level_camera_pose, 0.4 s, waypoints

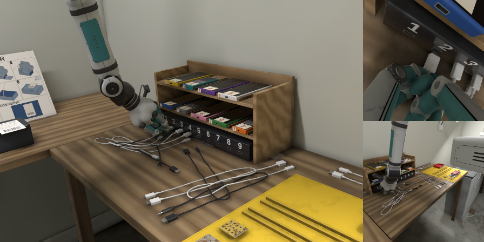R -94 442 1132, 55 77 32, 33 15 -93, 5, tips 0 -6 144, -21 7 91, 6 9 147, 14 2 116, 11 -9 116. Base. Camera 459, -2 34 94, 100 7 0
R477610533555577532533515407005t500500500i500500500m500500500r500500500l500500500 B500500500

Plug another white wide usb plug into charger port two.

R478611534557576529533511406000t500507495i500500502m498496498r499495496l502504496
